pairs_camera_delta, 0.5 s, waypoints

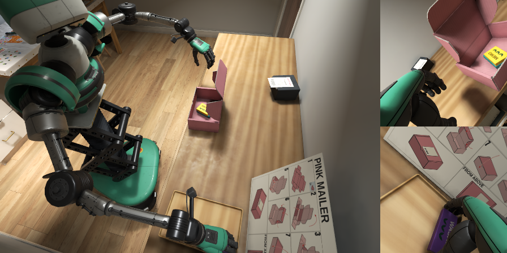R 83 380 680, 5 62 78, 98 10 -15, 96, tips 15 -13 123, 21 106 124, 4 106 125, -13 107 122, -28 105 102. L 70 -330 1085, 19 67 72, -80 -32 51, 57, tips 15 -11 124, 21 -83 125, 4 -83 126, -12 -83 121, -27 -85 109. Base. Camera 1591, -6 -61 -79

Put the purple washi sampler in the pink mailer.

R: position x=+0 y=-1 z=-1 rotation rx=-0.2 ry=-0.1 rz=+0.7 grip=-8 thumb thumb_x=+0 thumb_y=+12 thumb_z=+2 index index_x=+0 index_y=-2 index_z=+1 middle middle_x=+0 middle_y=-8 middle_z=+0 ring ring_x=+0 ring_y=-7 ring_z=+0 little little_x=+0 little_y=-4 little_z=+3 | L: position x=+0 y=+0 z=+0 grip=+1 thumb thumb_x=+0 thumb_y=+0 thumb_z=+0 index index_x=+0 index_y=+0 index_z=+0 middle middle_x=+0 middle_y=+0 middle_z=+0 ring ring_x=+0 ring_y=+0 ring_z=+0 little little_x=+0 little_y=+1 little_z=+0 | base forward=+0 left=+0 turn_left=+0.0
